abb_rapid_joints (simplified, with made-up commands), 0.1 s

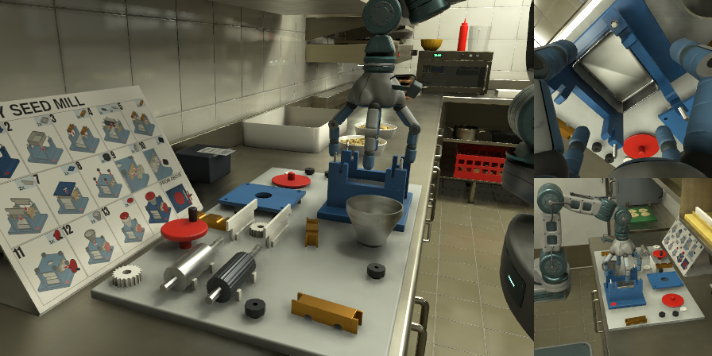R joints 69 -71 -3 119 0 64 -3, 417 -145 993, 0 0 -100, 100 8 0, 131, tips 0 -75 158, 76 0 158, 0 75 158, -77 0 158. Torso joints 573. Base. Camera 308 717 1199, 35 -89 -30, -93 -37 1
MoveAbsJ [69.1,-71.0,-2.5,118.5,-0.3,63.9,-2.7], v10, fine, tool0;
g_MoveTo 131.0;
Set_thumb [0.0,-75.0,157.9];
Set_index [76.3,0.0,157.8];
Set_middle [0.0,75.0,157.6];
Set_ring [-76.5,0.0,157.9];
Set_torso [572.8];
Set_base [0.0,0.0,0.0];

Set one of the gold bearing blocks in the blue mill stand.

MoveAbsJ [66.4,-70.6,-4.3,115.1,-0.3,69.1,2.2], v200, fine, tool0;
g_MoveTo 111.7;
Set_thumb [0.0,-64.2,157.9];
Set_index [65.3,0.0,157.8];
Set_middle [0.0,63.1,157.6];
Set_ring [-65.6,0.0,157.9];
Set_base [0.2,0.0,0.0];
